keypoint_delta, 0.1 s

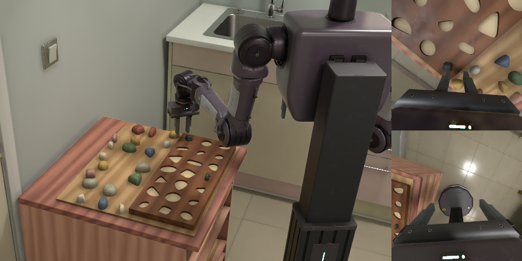R 429 932 1731, 0 100 0, 100 0 10, 110. L 5 1040 1765, -1 100 3, -93 0 -37, 31. Base. Camera 1915, 3 51 86, 100 -5 0

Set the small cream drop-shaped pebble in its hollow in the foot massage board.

R500500500 L454498485489498512499498520 B500500500
